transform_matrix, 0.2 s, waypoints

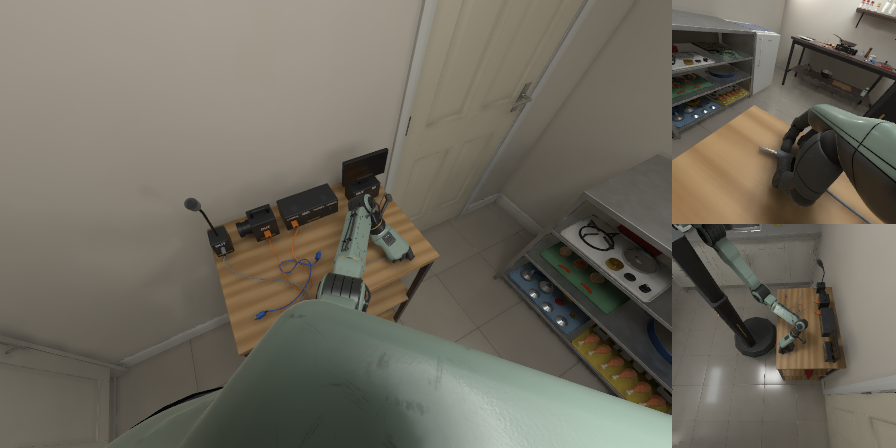R -2 -619 857, -19 -28 -94, -82 57 0, 0, tips 23 44 127, 28 70 129, 8 53 77, -14 50 69. Base. Head -71 53. Camera 54 -70 1694, 20 -57 -80, -95 -32 0
matrix: -0.532 -0.825 -0.191 -0.002 -0.775 0.565 -0.282 -0.619 0.341 -0.002 -0.940 0.857; gripper: 0.000; thumb: 0.023 0.044 0.127; index: 0.028 0.070 0.129; middle: 0.008 0.053 0.077; ring: -0.014 0.050 0.069
base: 0.000 0.000 0.000
head: -1.240 0.925

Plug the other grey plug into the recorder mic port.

matrix: -0.532 -0.825 -0.191 0.000 -0.775 0.565 -0.282 -0.619 0.341 -0.002 -0.940 0.867; thumb: 0.025 0.058 0.120; index: 0.028 0.055 0.122; ring: -0.014 0.050 0.068
